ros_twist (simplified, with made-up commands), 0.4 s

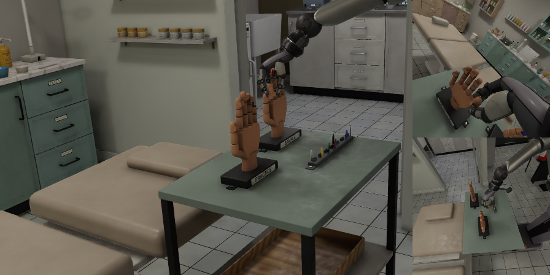R 547 -70 1104, -8 24 -97, 96 27 -1, 15, tips 13 23 104, 20 50 106, 5 51 105, -8 35 48. Base. Camera -180 1204 1468, 57 -76 -31, -81 -58 -8

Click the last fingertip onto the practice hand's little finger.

twist: {linear: {x: 0.088, y: 0.017, z: -0.010}, angular: {x: 0.00, y: 0.01, z: -0.45}}
gripper: {position: 0.000}
thumb: {thumb_x: 0.000, thumb_y: 0.000, thumb_z: 0.000}
index: {index_x: 0.000, index_y: 0.000, index_z: 0.000}
middle: {middle_x: 0.000, middle_y: 0.000, middle_z: 0.000}
ring: {ring_x: -0.003, ring_y: 0.002, ring_z: -0.002}
cmd_vel: {linear: {x: 0.000, y: 0.000}, angular: {z: 0.000}}
